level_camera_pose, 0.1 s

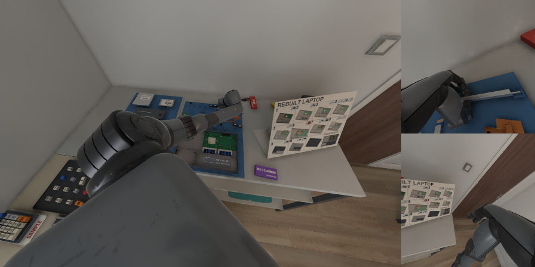R 555 232 108, 0 100 0, 74 0 68, 96, tips 17 -13 122, 29 106 123, 6 107 125, -18 107 121. L 166 658 661, 6 100 0, 28 -2 -96, 0, tips 17 -39 107, 25 -54 108, 6 -45 64, -14 -43 57. Base. Head 48 55. Camera 661, 0 82 58, 100 0 0
R639558277500600500574500568096t500500500i500500500m500500500r500500500 L541664415506600500528498404000t500500500i500500500m500500500r500500500 B500500500 E500500

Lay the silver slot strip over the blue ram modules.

L541664415514599499528495404000t502491496i499508495r500501500
